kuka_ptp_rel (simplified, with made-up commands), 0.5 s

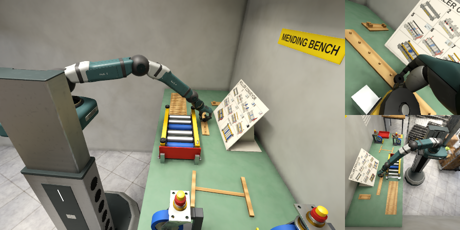R joints 64 76 54 10 15, 412 -672 24, 16 2 -99, 24 -97 2, 13, tips 16 28 125, 15 69 125, 6 44 75. Torso joints 750. Base. Camera -595 -532 654, 85 7 -52, 9 -100 2

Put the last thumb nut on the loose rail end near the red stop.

PTP_REL {A1 0.04, A2 -2.32, A3 1.99, A4 0.31, A5 -0.03}
GRIP(0.0)
SET_thumb({thumb_x 0.0, thumb_y 6.4, thumb_z -2.5})
SET_index({index_x 0.9, index_y -6.4, index_z -1.6})
SET_middle({middle_x 0.1, middle_y -0.2, middle_z -4.5})
